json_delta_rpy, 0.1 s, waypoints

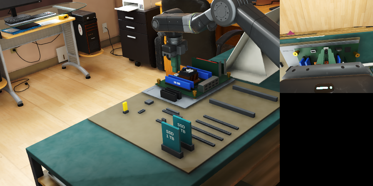R 797 -125 57, 0 0 -100, -1 -100 0, 11. Base. Camera -230 970 670, 69 -58 -43, -68 -73 -10

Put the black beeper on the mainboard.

{"arm": {"position": {"x": -1.1, "y": 1.2, "z": -8.7}, "grip": 0.00}, "base": {"forward": 0.4, "left": 0.0, "turn_left": 0.1}}
